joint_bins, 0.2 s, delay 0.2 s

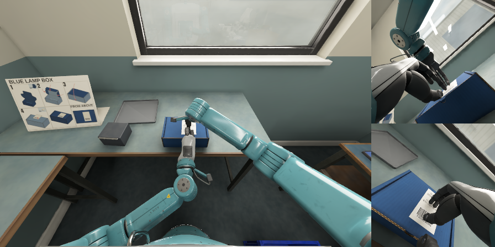R joints 57 8 -58 82 18 -81 58, 575 -13 105, 1 8 -100, 100 -1 1, 29, tips 15 25 125, 21 69 126, 4 69 126. L joints 14 3 -57 100 -77 -59 78, 482 -17 127, 82 0 -57, -57 0 -82, 29, tips 15 -25 124, 21 -69 125, 4 -68 125. Torso joints 342. Base. Head 0 46. Camera 137 0 579, 69 0 -72, 0 -100 0

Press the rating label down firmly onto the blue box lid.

127 128 127 128 126 129 129 78 128 128 128 128 128 128 128 128 128 128 128 128 128 128 128 128 78 128 128 128 128 128 128 128 128 128 128 128 128 128 128 128
